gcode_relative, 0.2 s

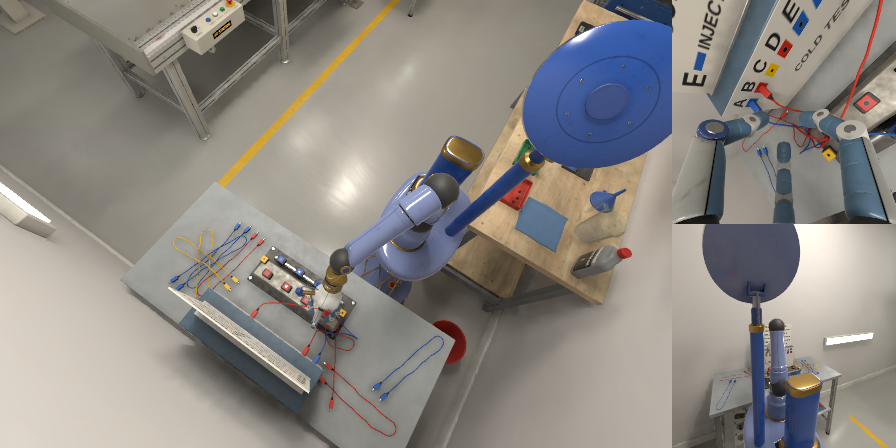R 566 -116 265, 59 8 -81, -80 -9 -59, 40, tips 0 -28 146, 24 14 146, -24 14 146. Base. Camera 660 -78 1315, -35 -15 -92, -54 84 7

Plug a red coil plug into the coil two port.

G91 G1 X7.0 Y47.3 Z-2.6 A-1.0 B1.9 C1.2 S39.7
